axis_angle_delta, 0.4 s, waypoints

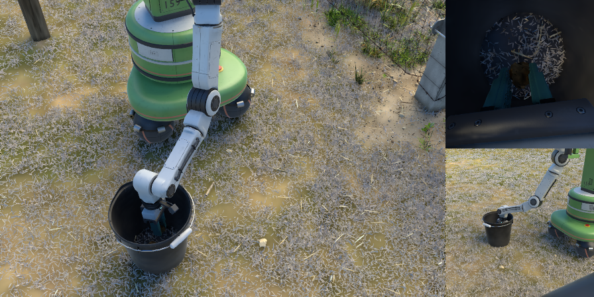R 657 -352 111, 20 1 -98, 73 -66 15, 30. Camera 1576 -503 1534, -61 27 -74, 41 91 -1

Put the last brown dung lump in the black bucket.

position: 0.1 0.0 -5.9; rotation: -0.94 0.02 0.34 0.4; gripper: 2.6
